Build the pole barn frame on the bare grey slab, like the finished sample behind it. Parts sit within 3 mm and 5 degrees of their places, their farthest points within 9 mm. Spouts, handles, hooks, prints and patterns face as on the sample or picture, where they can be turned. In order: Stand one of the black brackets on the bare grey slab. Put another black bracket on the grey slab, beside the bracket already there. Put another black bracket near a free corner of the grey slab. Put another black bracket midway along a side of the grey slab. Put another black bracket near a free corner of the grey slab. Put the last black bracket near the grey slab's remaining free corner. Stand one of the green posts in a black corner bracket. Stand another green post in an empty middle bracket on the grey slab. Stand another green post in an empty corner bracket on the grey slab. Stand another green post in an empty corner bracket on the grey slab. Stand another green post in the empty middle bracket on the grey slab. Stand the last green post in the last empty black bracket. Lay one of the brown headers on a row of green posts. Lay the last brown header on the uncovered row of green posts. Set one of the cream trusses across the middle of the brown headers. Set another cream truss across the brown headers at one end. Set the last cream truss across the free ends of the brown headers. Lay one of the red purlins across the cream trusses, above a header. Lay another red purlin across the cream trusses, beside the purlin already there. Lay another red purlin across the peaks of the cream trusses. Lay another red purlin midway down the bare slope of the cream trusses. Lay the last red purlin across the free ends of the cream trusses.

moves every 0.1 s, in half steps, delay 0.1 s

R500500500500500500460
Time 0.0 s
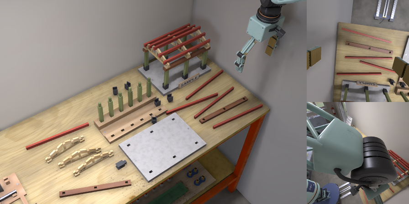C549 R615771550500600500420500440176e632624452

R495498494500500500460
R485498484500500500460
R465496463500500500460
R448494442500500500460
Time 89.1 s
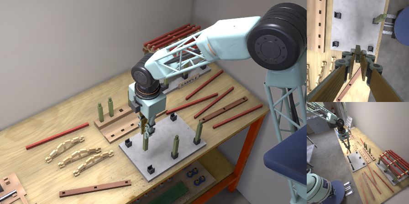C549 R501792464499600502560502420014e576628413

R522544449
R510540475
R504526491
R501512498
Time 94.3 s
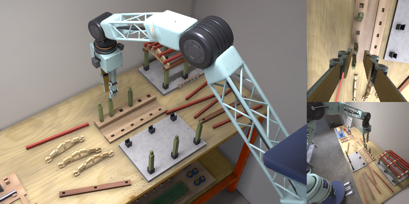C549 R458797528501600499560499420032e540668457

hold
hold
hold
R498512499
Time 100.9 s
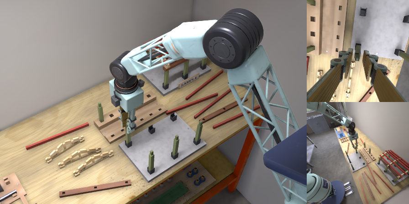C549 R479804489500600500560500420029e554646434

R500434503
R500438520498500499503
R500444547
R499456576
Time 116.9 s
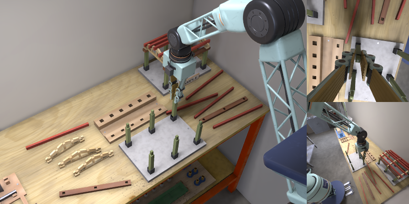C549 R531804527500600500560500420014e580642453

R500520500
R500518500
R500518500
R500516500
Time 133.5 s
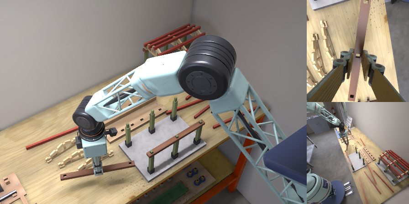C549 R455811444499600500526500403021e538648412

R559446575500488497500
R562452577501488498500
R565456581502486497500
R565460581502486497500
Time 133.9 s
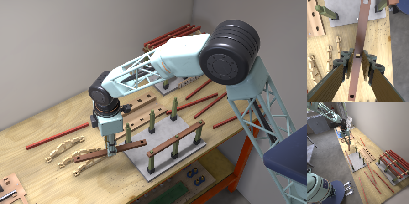C549 R468800460499600499535500406021e550642418

R565464581502486497500
R565464581502486497500
R565462581502486497500
R565464581502488497500
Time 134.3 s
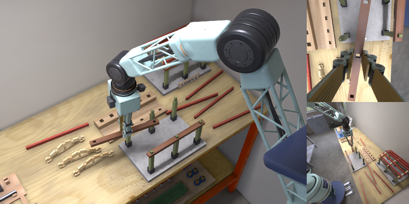C549 R481792477499600499545500410021e561638424

R566466583502486497500
R567470585501486498500
R567478585501486498500
R566496583502486497500
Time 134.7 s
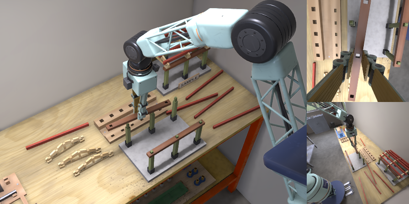C549 R495786495499600499553499415021e570636431

R561512576504488498500
R545534557504490498500
R529548536
R513546517
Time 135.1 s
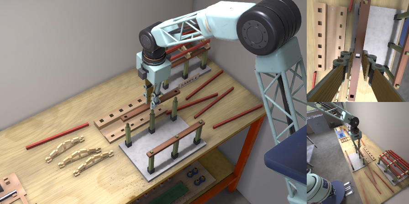C549 R505791507499600499559500419021e572638438

R505532506504498498500
R500514500
hold
hold
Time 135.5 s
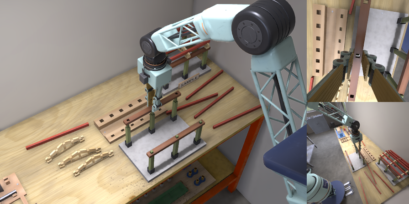C549 R506795508500600501560500420021e571639439

hold
R498504499497500500500
R497508500
R497510500
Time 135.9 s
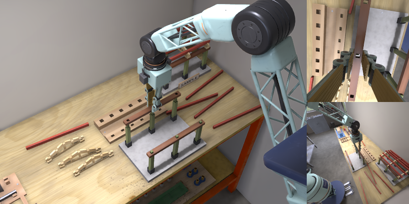C549 R505796508500600500560500420021e570640440

R498508499
R500506500
R500510500
R500516500
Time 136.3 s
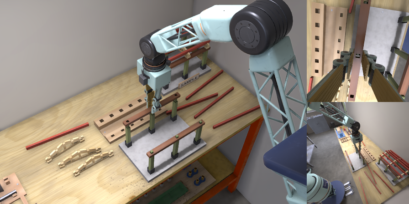C549 R505798508500600500560500420021e569641441

R500522500
R500524500
R500524500
R500522500
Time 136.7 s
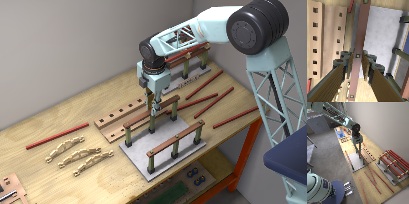C549 R505803508500600499560499420021e568642443

R500518500
hold
hold
R500510500
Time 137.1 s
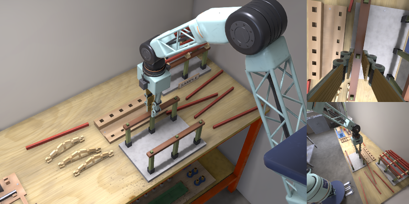C549 R505804508500600500560500420021e567643443

hold
R500510500500500500514
hold
hold
R500510500
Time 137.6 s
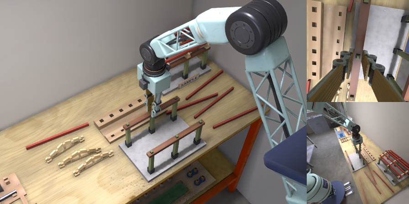C549 R505805508500600500560500420033e567643443

hold
hold
R500496500
R500486500
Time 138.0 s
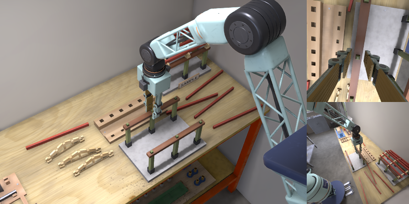C549 R505805508500600500560500420035e567643443

R498470499
R494446498
R485432489500500500489
R464436474
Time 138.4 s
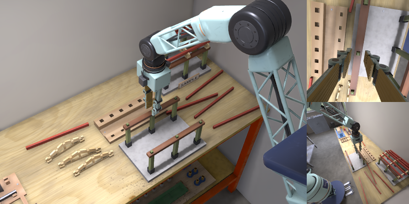C549 R504795507500600500560500420035e570639439

R439452458
R420476447
R410496440
R407514437498502499500
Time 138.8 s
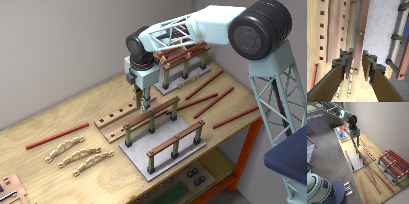C549 R489788497500600501560500420024e564639433

R407522437
R409526439
R410530440
R410536440499500504500
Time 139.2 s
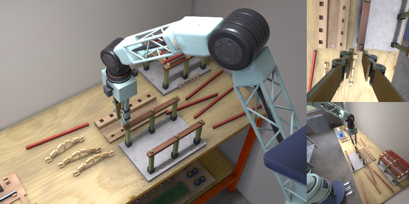C549 R470793484502600500559499419024e551645429

R412540441
R415546443
R420556447
R430570454
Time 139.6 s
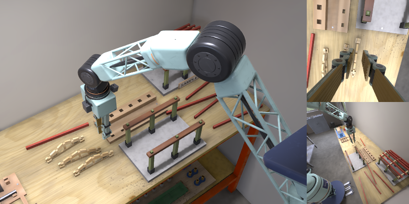C549 R452803472502600501559500419024e538653426

R441578459
R462580475
R482572487499502504500
R494552498
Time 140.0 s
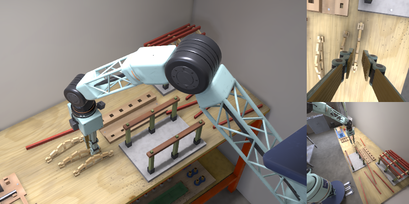C549 R443818466501600500558500419024e527662426

R500534500
R502516501
hold
hold
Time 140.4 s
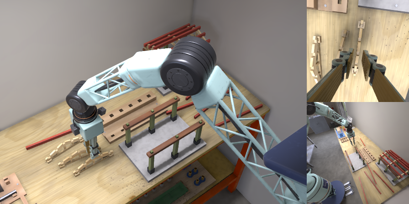C549 R443823466500600500558500419024e525663427

hold
R498512499
R497528498
R498544499
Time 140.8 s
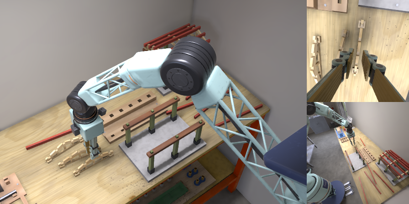C549 R443825466500600500558500419024e524665427

R498550499
R500540500
R501524498
hold
